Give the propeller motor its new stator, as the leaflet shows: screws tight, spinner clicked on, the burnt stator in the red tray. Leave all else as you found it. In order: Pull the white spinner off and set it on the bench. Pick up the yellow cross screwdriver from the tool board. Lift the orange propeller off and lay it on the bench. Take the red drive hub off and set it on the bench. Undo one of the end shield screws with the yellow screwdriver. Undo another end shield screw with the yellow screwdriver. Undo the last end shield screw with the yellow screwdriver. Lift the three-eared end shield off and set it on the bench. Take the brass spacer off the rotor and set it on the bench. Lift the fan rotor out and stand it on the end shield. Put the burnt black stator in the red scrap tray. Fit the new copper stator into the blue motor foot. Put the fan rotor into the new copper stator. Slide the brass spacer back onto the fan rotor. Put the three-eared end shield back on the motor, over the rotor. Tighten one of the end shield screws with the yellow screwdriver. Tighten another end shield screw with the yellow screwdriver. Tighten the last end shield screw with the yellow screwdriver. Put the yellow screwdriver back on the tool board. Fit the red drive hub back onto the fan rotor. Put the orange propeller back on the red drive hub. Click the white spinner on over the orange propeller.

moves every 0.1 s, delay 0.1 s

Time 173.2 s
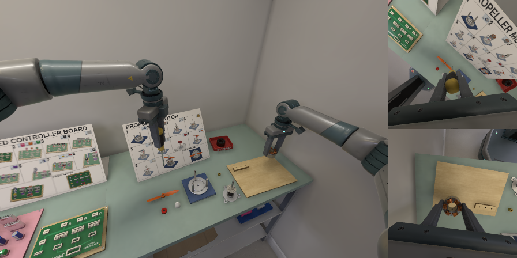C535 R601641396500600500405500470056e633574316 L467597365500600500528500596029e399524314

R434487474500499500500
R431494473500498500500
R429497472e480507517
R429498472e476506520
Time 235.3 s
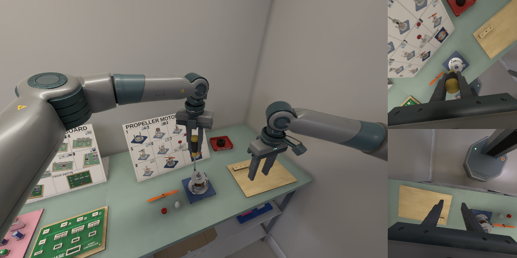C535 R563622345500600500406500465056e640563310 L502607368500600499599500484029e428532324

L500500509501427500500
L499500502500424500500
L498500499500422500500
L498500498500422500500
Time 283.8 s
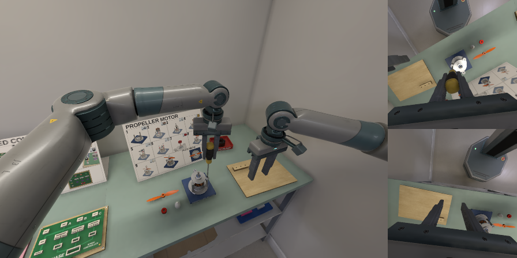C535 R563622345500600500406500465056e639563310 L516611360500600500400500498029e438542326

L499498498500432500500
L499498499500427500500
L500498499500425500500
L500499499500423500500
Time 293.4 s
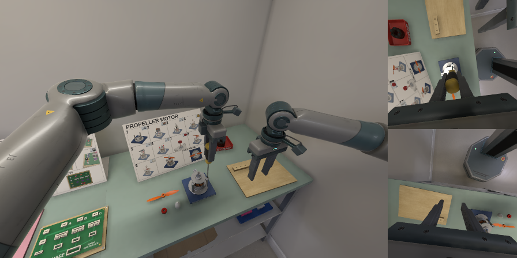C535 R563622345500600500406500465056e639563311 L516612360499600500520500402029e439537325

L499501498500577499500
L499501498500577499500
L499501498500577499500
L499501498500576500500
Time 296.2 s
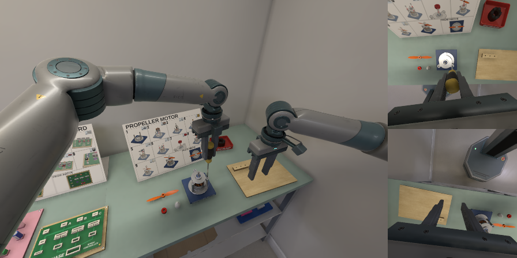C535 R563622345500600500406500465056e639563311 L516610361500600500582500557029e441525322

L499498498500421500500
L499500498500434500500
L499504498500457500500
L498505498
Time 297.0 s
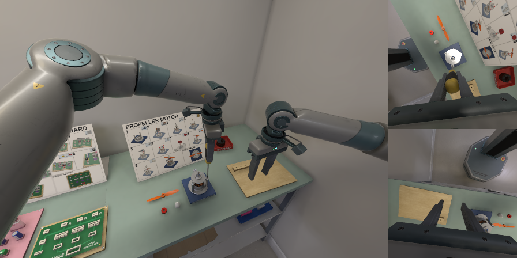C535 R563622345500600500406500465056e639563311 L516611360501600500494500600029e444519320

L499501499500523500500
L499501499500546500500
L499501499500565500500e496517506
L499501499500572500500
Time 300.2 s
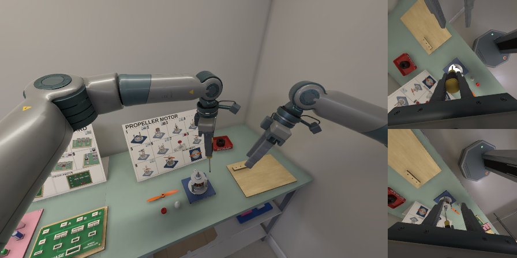C535 R547600345457590496466480408056e645561303 L515602359511599506474508404029e428533324

R436489493516466525500e483519519 L470503467522545481500
R436491492514470522500e479520524 L468508463523545481500
R436493490510479516500e473518530 L467510460524545481500
R439496488506487510500e467516534 L467511460524544481500
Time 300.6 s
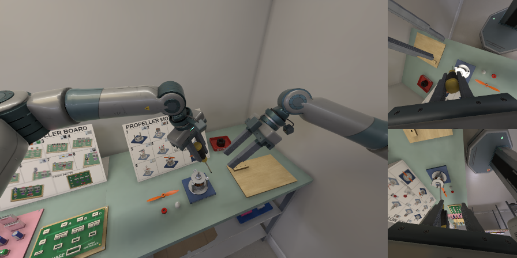C535 R527597343436576490508493401056e641567308 L507602351537591516437538432029e400542318

R455497490e476512525 L471511464521538484500
R474498493e485506515 L477509471517530487500
R490498496501499502500 L486506481510519492500
R496501497 L494503489
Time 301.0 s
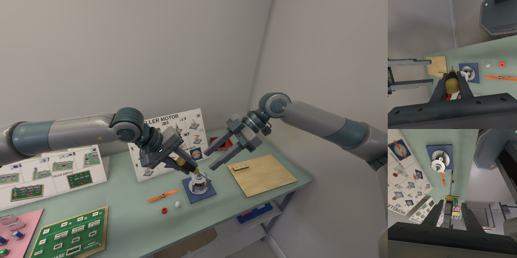C535 R512596341432572486519499402056e634571317 L498605340561578515426562476029e376558306

R488513496 L498501495502504499500
R475526494500500500500
R466534492
R464534492
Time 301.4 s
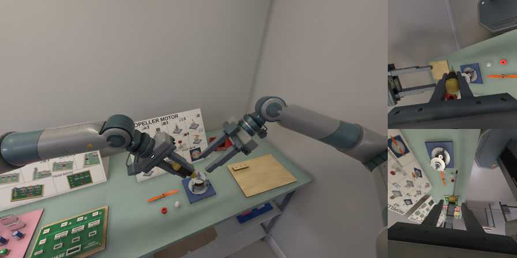C535 R508599340431571486520500402056e631573319 L496606338564575513426566485029e372561303

R470529492
R478521494
R487513495
R493506497500500500460
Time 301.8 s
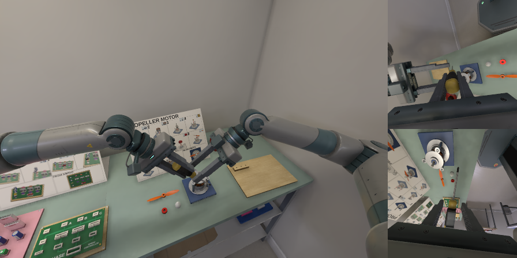C535 R499609338431571486520500402056e625579323 L496606337564575513426566485029e372561303

R497501498500500500460
R499499499500500500460
R499499499501500500473
hold
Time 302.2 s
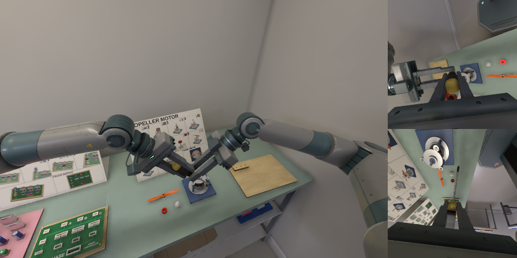C535 R497611338431571486520500402027e623580324 L496606337564575513426566485029e372561303

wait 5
L501499498
hold
hold
L501499499500500500523
hold
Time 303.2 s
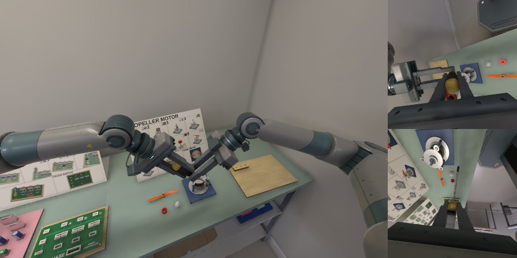C535 R497611338431571486520500402026e623580324 L496606337564575514426566485029e372561303

L500500499
R500499499
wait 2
L497496498
L485481495
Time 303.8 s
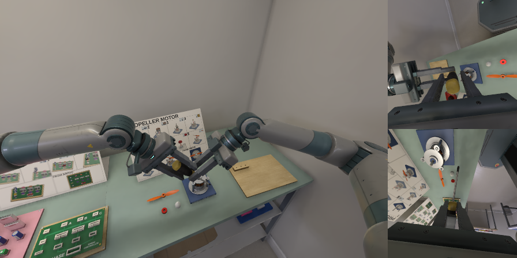C535 R497611338431571486520500402026e623580324 L496607338564575514426566485052e372561303

L470464492
L458450489
R502499499500500499500 L454448488499498500500e467470467
R521502505501500494500e508491496 L460463490493488503500
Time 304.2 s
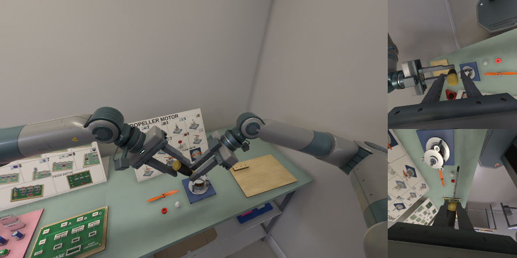C535 R497611338431571486520500402026e623580324 L489598336564575514426566485052e366557298

R542506513503499489500e518484490 L470486494486476506500
R560510519504499486500e524481484 L480518498481464509500
R567513520504498485500e525482482 L486544501479456511500
R570514521504498484500 L488562502479451512500
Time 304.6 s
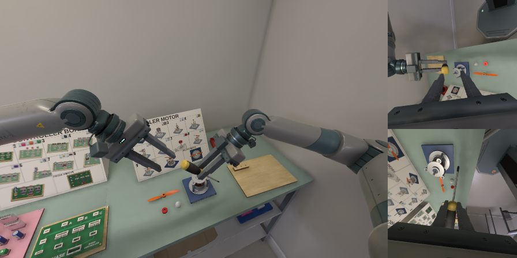C535 R507613341437577487521501402026e628576321 L478591334557580517429559463052e362546292

R571514522504498483500 L487570501479448513490
R571514522504498482500 L486573500478447513500
R572514522504498482500 L486574499478446513500
R572514522505498483500 L487574498478446513500
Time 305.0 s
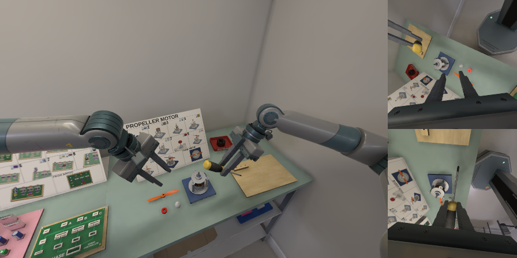C535 R529618348452587490523501403026e635571315 L474612335534592521456535418042e369547300

R573514522505498483500 L488574497479446514500
R572514522505498483500e513489486 L489570495481451513500
R572513521504498482500 L491566494483457512500
R572513522504498482500 L493558495488469508500
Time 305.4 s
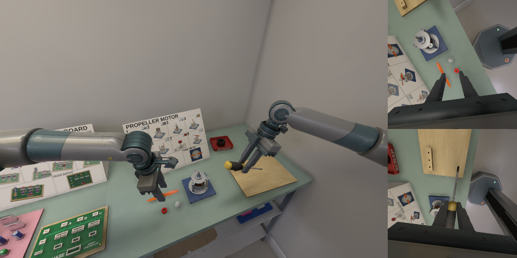C535 R553623355469595493525501403026e641568309 L470636335509599510508510401042e382557310

R572513522505499482500 L495551496493480505500
R570517521505498483500 L497535498497490503500e509522503
R567522520505498484500 L498519498e505509502
R554535516504499487500
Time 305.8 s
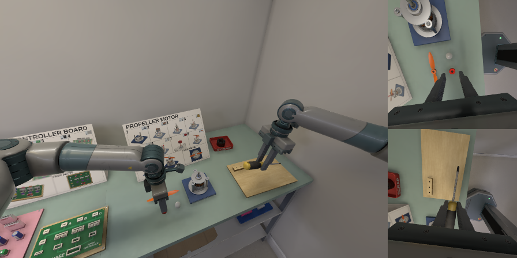C535 R576628362487599497527500404026e644566304 L468654334500600500535500406042e388568313

R538549511503499490500
R521556506
R509554503 L499499500500500499500
R502539500
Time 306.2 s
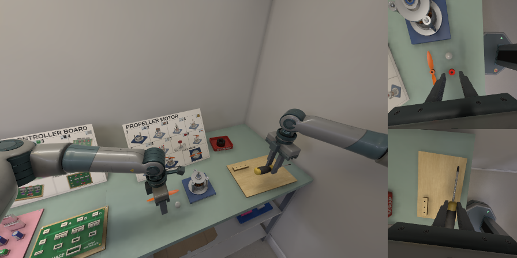C535 R590641367499600499529500404026e645569302 L468656334499600500536500407042e388568313

R500521499
hold
L500499498
hold
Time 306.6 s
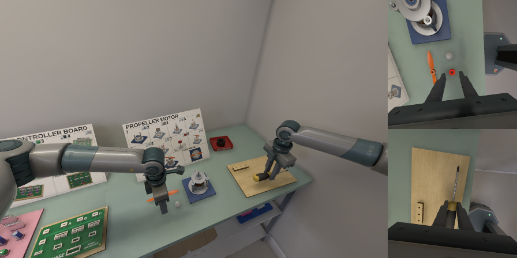C535 R591652367500600500529500404026e645572302 L468656334500600500536500407042e388568313

hold
hold
hold
R498509499 L499513499
R498519499 L498526500
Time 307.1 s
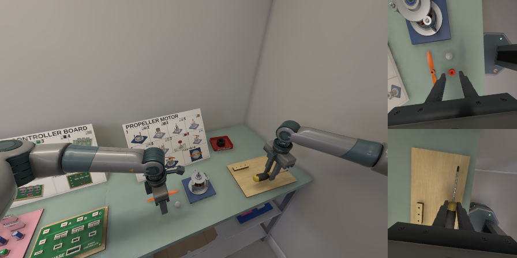C535 R591652367500600500529500404026e645572302 L468656334500600500536500407042e388568313

R498526499e495508505 L498530500
R499526499 L498523500
R500521500 L499513499
R500515499
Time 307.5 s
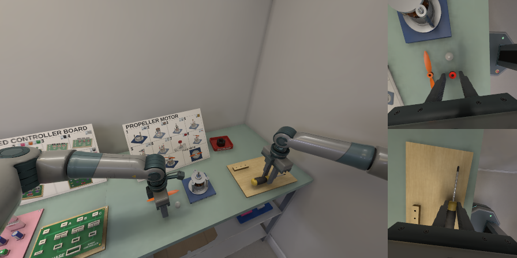C535 R591660367500600500529500404026e644574302 L468664334500600500536500407042e389573313

R499508499
R499503498
hold
hold
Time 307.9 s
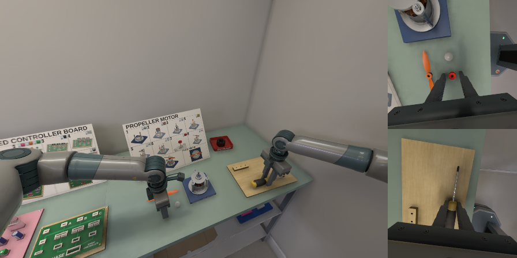C535 R591663367500600500529500404026e644576303 L468665334500600500536500407042e389575313

L499499499500500500460
L499499499500500500460
L499499499500500500460
hold
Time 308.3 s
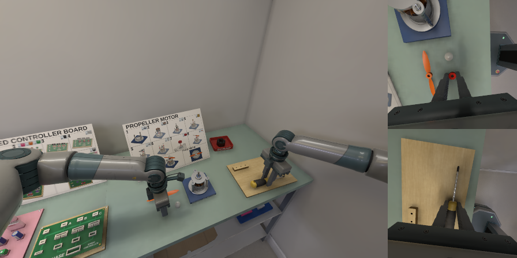C535 R591663367500600500529500404026e644576303 L468665334500600500536500407023e389575313

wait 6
L500496499
L500480499
L500462499
L499444499
L500435499
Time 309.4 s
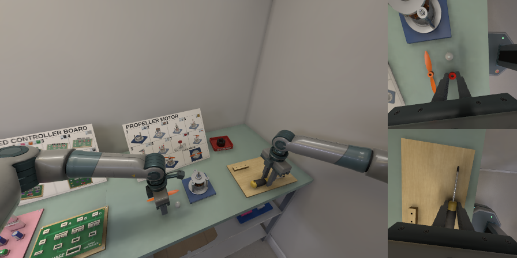C535 R591663367500600500529500404026e644576303 L468660334500600500536500407023e388572313

L505432503e505455506
L513434509e512458510
L526446519e528466515
L539460528
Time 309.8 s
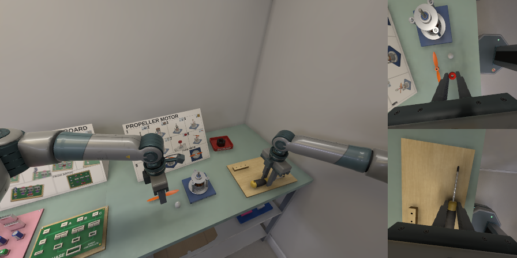C535 R591663367500600500529500404026e644576303 L470640335500600500536500407023e388558314

L548476535
L554486540
L556493541
L555496541
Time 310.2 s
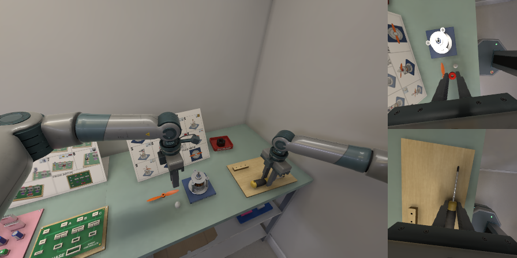C535 R591663367500600500529500404026e644576303 L484630346500600499536499407023e403553321

L549499536
L541501530
L529503522
L519505515
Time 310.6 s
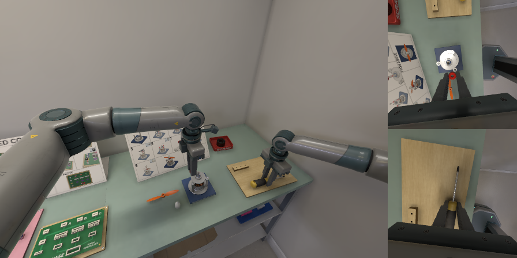C535 R591663367500600500529500404026e643576303 L500629358500600499536499407023e422554325

L510508508
L505511503
L501509500
hold
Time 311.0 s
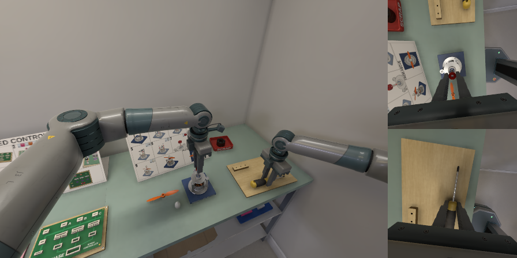C535 R591663367500600500529500404026e643576303 L505631362500600500536500407023e428555326

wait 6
L499499499
hold
hold
R499498499500500500526
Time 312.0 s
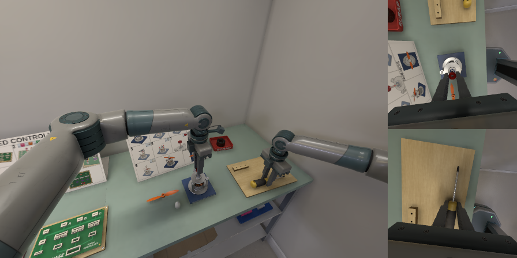C535 R591663367500600500529500404026e643576303 L505633362500600500536500407023e428556326

hold
hold
hold
R500490499 L499500499
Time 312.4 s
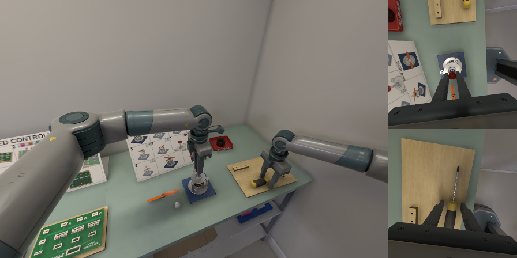C535 R591663367500600500529500404052e643576303 L505633362500600500536500407023e428556326

R500473499 L498503499
R499455499 L498507499
R499442499 L498510498
R499436499 L499509498
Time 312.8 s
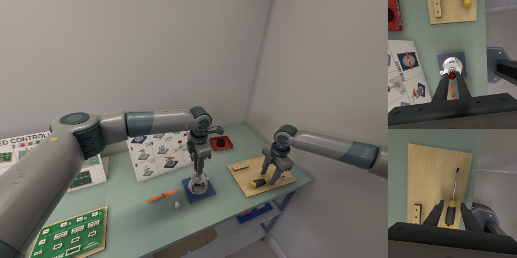C535 R591654367500600500529500404052e644574302 L505635362500600500536500407023e428557326

R499433498
R499443498
R500462498
hold
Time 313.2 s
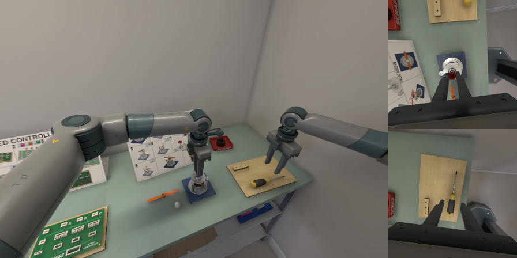C535 R591635367500600500529500404052e646568302 L505637362500600500536500407023e428559326

R500493499
hold
hold
L499506499
